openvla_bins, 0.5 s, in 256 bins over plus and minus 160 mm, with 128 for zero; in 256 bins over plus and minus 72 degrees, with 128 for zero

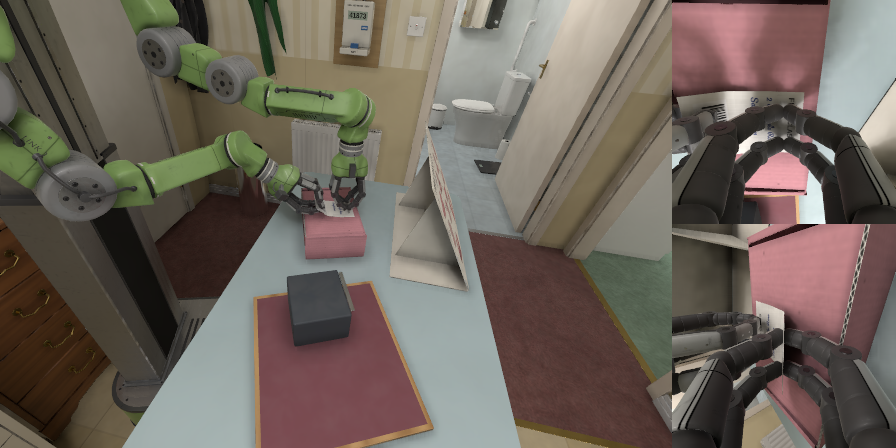R -49 -56 821, 75 46 48, -65 68 35, 0, tips 18 -5 146, 18 6 145, -18 4 146, -18 -7 145. L 28 -61 836, -6 79 61, 99 -3 14, 0, tips 19 5 146, 18 -8 146, -18 -6 146, -18 7 146. Base. Camera 553, 6 -79 -61

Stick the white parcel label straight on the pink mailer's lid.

127 128 128 128 128 128 0 128 128 128 128 128 128 128 128 128 128 128 128 127 137 134 128 128 128 0 128 114 120 128 147 116 128 148 115 128 109 116 128 128 128
